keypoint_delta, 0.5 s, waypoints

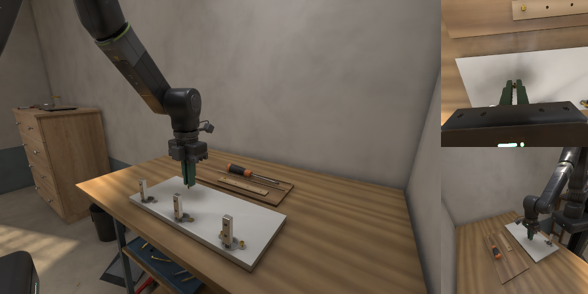R -94 261 538, 0 100 0, 80 0 -60, 8. Base. Camera 1120, 0 28 96, 100 1 0

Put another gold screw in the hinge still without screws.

R418505460505499495492499504 B500500500
